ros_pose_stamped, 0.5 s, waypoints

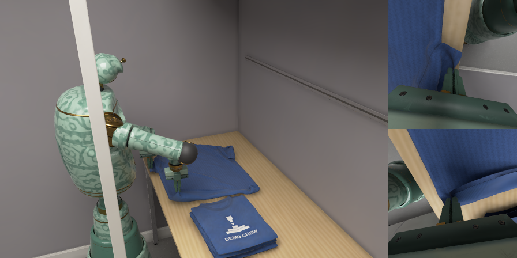R 336 -84 70, 0 -1 -100, 99 -15 0, 3. L 267 270 30, -1 -1 -100, -99 10 1, 2. Base. Camera -16 -1559 1072, 27 87 -41, 95 -31 -4
right_pose: {position: {x: 0.3357, y: -0.0843, z: 0.0702}, orientation: {x: 0.758, y: 0.652, z: -0.002, w: 0.002}}
right_gripper: {position: 0.0031}
left_pose: {position: {x: 0.2674, y: 0.2703, z: 0.0300}, orientation: {x: 0.670, y: -0.743, z: -0.001, w: 0.006}}
left_gripper: {position: 0.0024}
base: {forward: 0.0000, left: 0.0000, turn_left: 0.000}

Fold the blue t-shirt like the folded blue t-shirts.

right_pose: {position: {x: 0.3182, y: -0.1396, z: 0.0573}, orientation: {x: 0.719, y: 0.695, z: -0.004, w: -0.001}}
right_gripper: {position: 0.0003}
left_pose: {position: {x: 0.2611, y: 0.2729, z: 0.0331}, orientation: {x: 0.655, y: -0.756, z: 0.000, w: 0.005}}
left_gripper: {position: 0.0000}
base: {forward: 0.0000, left: -0.0002, turn_left: 0.000}
